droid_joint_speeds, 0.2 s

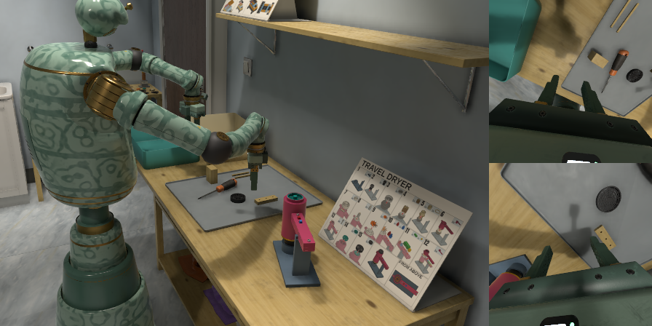R joints 63 26 -67 75 97 -110 -75, 527 -173 133, 0 0 -100, 43 90 0, 73. L joints 91 47 -100 106 113 -94 106, 446 224 210, 0 -1 -100, 32 -95 0, 44. Torso joints 414. Base. Camera -168 -1437 792, 43 82 -38, 89 -45 3

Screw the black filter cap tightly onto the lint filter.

[-0.12, -0.56, -0.10, -0.49, -0.41, 0.32, -0.11, 0.34, 0.00, 0.00, 0.00, 0.00, 0.00, 0.00, 0.00, 0.60, 0.000, 0.000, 0.000, 0.00]
